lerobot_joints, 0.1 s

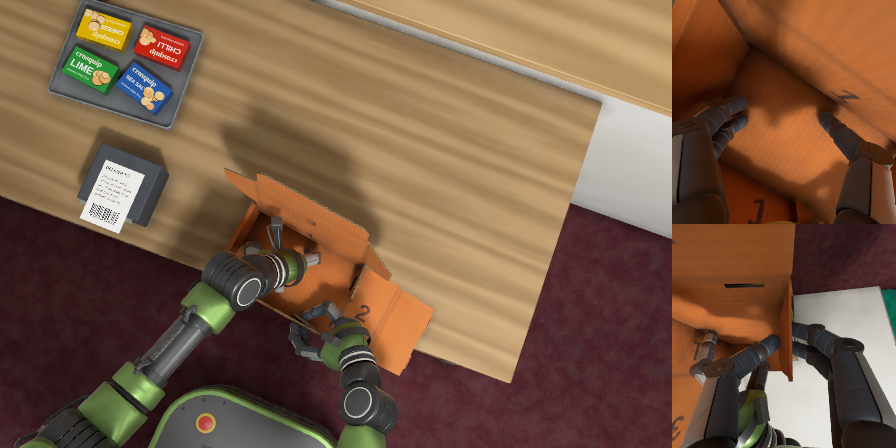R joints -10 -9 83 55 -28 170, 455 -13 820, 7 71 -70, -100 5 -6, 8, tips 0 -12 143, 12 14 146, -12 12 145. L joints -16 6 75 26 -46 109, 557 76 802, 28 16 -95, 38 -92 -4, 79, tips 0 48 145, 12 -48 147, -12 -48 147. Torso joints 735. Base. Camera 428 -82 2309, 14 6 -99, 40 -92 0
{"right_j1.pos": -10.2, "right_j2.pos": -9.4, "right_j3.pos": 83.5, "right_j4.pos": 55.3, "right_j5.pos": -28.0, "right_j6.pos": 169.8, "right_grip.pos": 7, "right_thumb_x.pos": 0.0, "right_thumb_y.pos": -12.1, "right_thumb_z.pos": 142.9, "right_index_x.pos": 11.5, "right_index_y.pos": 14.0, "right_index_z.pos": 145.8, "right_middle_x.pos": -11.5, "right_middle_y.pos": 12.5, "right_middle_z.pos": 145.0, "left_j1.pos": -16.4, "left_j2.pos": 5.6, "left_j3.pos": 75.0, "left_j4.pos": 26.4, "left_j5.pos": -46.4, "left_j6.pos": 109.4, "left_grip.pos": 63, "left_thumb_x.pos": 0.0, "left_thumb_y.pos": 48.3, "left_thumb_z.pos": 145.4, "left_index_x.pos": 11.5, "left_index_y.pos": -47.9, "left_index_z.pos": 146.7, "left_middle_x.pos": -11.5, "left_middle_y.pos": -48.3, "left_middle_z.pos": 146.8, "t1.pos": 734.9, "forward.pos": 0.0, "left.pos": 0.0, "turn_left.pos": 0.0}

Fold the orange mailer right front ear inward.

{"right_j1.pos": -8.4, "right_j2.pos": -9.7, "right_j3.pos": 83.9, "right_j4.pos": 56.4, "right_j5.pos": -29.5, "right_j6.pos": 168.1, "right_grip.pos": 29, "right_thumb_x.pos": 0.0, "right_thumb_y.pos": -30.1, "right_thumb_z.pos": 146.9, "right_index_x.pos": 11.5, "right_index_y.pos": 27.0, "right_index_z.pos": 146.8, "right_middle_x.pos": -11.5, "right_middle_y.pos": 26.5, "right_middle_z.pos": 147.0, "left_j1.pos": -16.4, "left_j2.pos": 6.1, "left_j3.pos": 72.3, "left_j4.pos": 26.8, "left_j5.pos": -44.8, "left_j6.pos": 108.4, "left_grip.pos": 67, "left_thumb_x.pos": 0.0, "left_thumb_y.pos": 54.3, "left_thumb_z.pos": 145.5, "left_index_x.pos": 11.5, "left_index_y.pos": -47.8, "left_index_z.pos": 146.7, "left_middle_x.pos": -11.5, "left_middle_y.pos": -45.9, "left_middle_z.pos": 147.9, "t1.pos": 733.9, "forward.pos": 0.0, "left.pos": 0.1, "turn_left.pos": 0.0}
